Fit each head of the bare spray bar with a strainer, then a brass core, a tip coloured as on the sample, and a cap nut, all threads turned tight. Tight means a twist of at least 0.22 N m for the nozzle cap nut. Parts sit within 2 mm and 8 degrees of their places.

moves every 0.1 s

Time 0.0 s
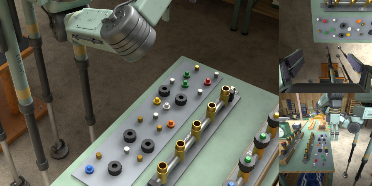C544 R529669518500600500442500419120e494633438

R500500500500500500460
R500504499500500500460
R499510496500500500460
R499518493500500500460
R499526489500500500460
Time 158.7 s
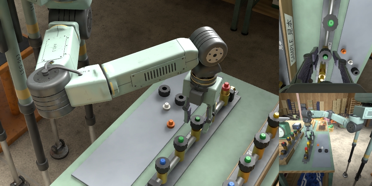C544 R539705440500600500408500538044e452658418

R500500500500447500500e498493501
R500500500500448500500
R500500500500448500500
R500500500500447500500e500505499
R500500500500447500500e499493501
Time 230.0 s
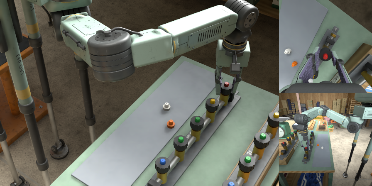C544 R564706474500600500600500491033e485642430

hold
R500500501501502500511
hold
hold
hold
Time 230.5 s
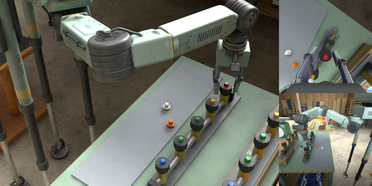C544 R564706475500600500599500489044e485642430

R500499500
R500493500
R500486500500500500525
R500477500e500495502
R499471500e502500501
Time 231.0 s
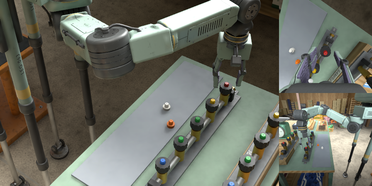C544 R564698475500600500599500489056e484640430

R496465502e500497501
R492462504e496489503
R482466507e489485502
R473473511
R472483511
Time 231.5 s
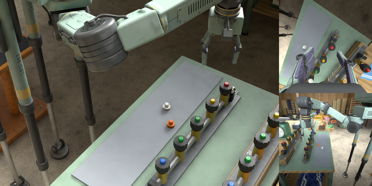C544 R554680478501600500599499489069e480634430

R476491510
R483495508500500501500
R489497505
R494499502
hold
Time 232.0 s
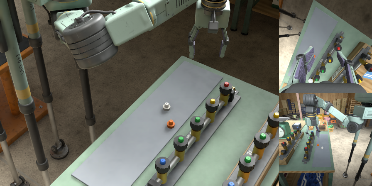C544 R547678481500600500599500489069e474632430

R500500500
hold
hold
hold
hold
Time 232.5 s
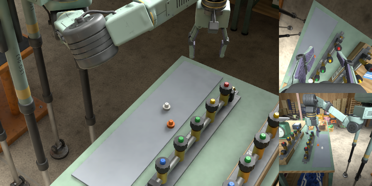C544 R547678481500600500599500489069e474632430

hold
hold
hold
hold
hold
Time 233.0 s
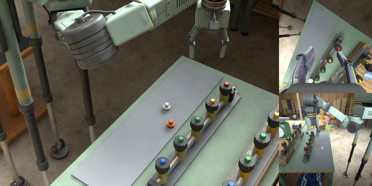C544 R547678481500600500599500489069e474632430

done
